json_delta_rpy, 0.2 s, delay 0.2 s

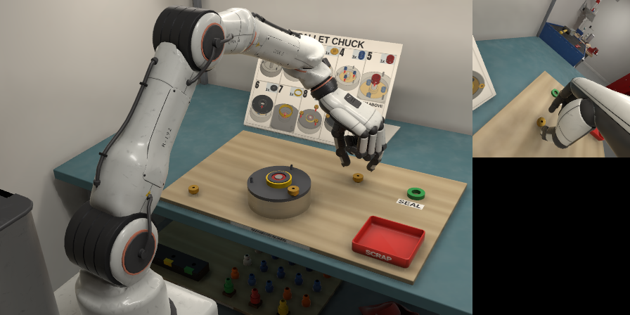R 716 -163 70, 0 0 -100, 10 -100 0, 22, tips 21 37 177, 21 98 178, 9 61 105, -14 57 94, -31 55 84. Base. Camera -450 -595 776, 72 49 -49, 53 -85 -6

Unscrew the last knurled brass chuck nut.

{"arm": {"position": {"x": -16.2, "y": 7.1, "z": 10.6}, "rotation": {"roll": 0.1, "pitch": -0.1, "yaw": -12.7}}}
